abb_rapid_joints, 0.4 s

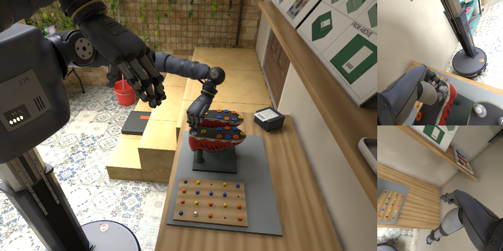R joints 120 10 -78 101 -95 102 -91, 439 54 613, 0 0 -100, 100 0 0, 96, tips 15 -12 123, 21 106 124, 4 106 125, -13 107 122, -28 104 102. L joints 11 66 -12 80 102 -99 -109, 379 469 218, 0 0 -100, 29 96 0, 5, tips 15 -33 124, 16 -61 125, 7 -45 63, -10 -43 56, -22 -42 51. Torso joints 874. Base. Camera 718 -269 843, -35 71 -61, 89 45 0
T_ROB_R: MoveAbsJ [119.9,10.1,-77.5,100.5,-95.0,102.3,-90.9], vmax, fine, tool0;
T_ROB_R: g_MoveTo 96.0;
T_ROB_R: Set_thumb [14.9,-12.0,123.1];
T_ROB_R: Set_index [21.1,105.6,124.2];
T_ROB_R: Set_middle [3.9,106.3,125.3];
T_ROB_R: Set_ring [-12.6,106.7,121.6];
T_ROB_R: Set_little [-28.2,104.4,102.2];
T_ROB_L: MoveAbsJ [10.9,66.0,-12.0,80.4,101.5,-98.9,-109.3], vmax, fine, tool0;
T_ROB_L: g_MoveTo 5.4;
T_ROB_L: Set_thumb [14.7,-32.7,124.2];
T_ROB_L: Set_index [15.5,-60.9,125.1];
T_ROB_L: Set_middle [6.9,-45.3,62.6];
T_ROB_L: Set_ring [-10.2,-42.6,56.1];
T_ROB_L: Set_little [-21.9,-41.5,51.2];
Set_torso [874.3];
Set_base [0.0,0.0,0.0];

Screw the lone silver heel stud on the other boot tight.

T_ROB_R: MoveAbsJ [119.9,10.1,-77.5,100.6,-94.9,102.3,-90.8], vmax, fine, tool0;
T_ROB_L: MoveAbsJ [2.6,68.0,-6.0,83.0,105.0,-91.0,-100.9], vmax, fine, tool0;
T_ROB_L: g_MoveTo 10.7;
T_ROB_L: Set_thumb [14.7,-29.7,124.2];
T_ROB_L: Set_index [15.6,-64.9,125.2];
T_ROB_L: Set_ring [-10.4,-41.5,55.9];
T_ROB_L: Set_little [-21.3,-40.7,51.4];
Set_base [0.1,0.0,0.0];
